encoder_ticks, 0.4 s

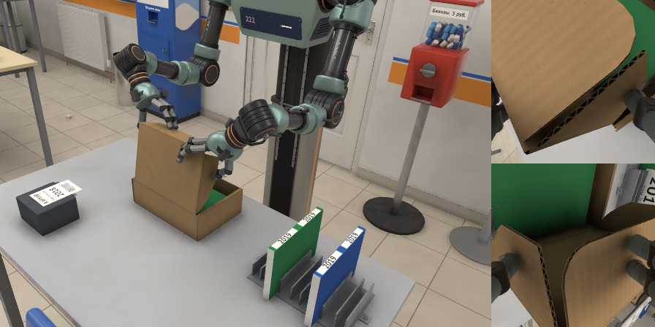R joints 10 2 103 45 -99 -85, 495 -94 224, 14 66 -74, -18 75 64, 89, tips 0 -53 145, 12 52 147, -12 53 147. L joints 19 4 88 47 -97 -43, 535 103 209, 9 -67 -73, -58 56 -59, 87, tips 0 52 146, 12 -52 147, -12 -52 147. Torso joints 843. Base. Camera 1180 736 732, -69 -52 -49, -63 78 6
2165,2076,3217,2556,925,1086,89,0,-53,145,12,52,147,-12,53,147,2259,2091,3055,2578,942,1558,87,0,52,146,12,-52,147,-12,-52,147,843,0,0,2048

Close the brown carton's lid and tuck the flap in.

2050,2055,3276,2503,950,935,86,0,-52,145,12,52,147,-12,52,147,2117,2112,3152,2634,1023,1401,87,0,52,145,12,-52,147,-12,-52,147,843,0,0,2048
